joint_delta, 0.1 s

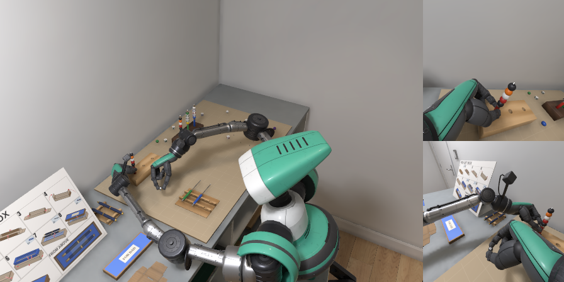R joints 123 48 -92 100 109 -48 42, 573 -19 103, -21 55 -81, 93 36 0, 2, tips 16 33 124, 17 56 126, 7 44 70, -9 40 62, -21 40 56. L joints 100 8 -65 42 104 -44 28, 751 -99 77, -15 -84 -52, -98 18 0, 0, tips 15 -35 125, 16 -55 126, 7 -45 63, -10 -43 56, -22 -41 51. Torso joints 123. Base. Camera 10 905 1092, 29 -76 -58, -93 -36 1

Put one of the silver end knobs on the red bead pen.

R528481501425516466495498t500505499i501495498m500500499r499501498l501500499 L500500500500500500500500t501487496i503513495m500500500r500501500l500500500 B500500500
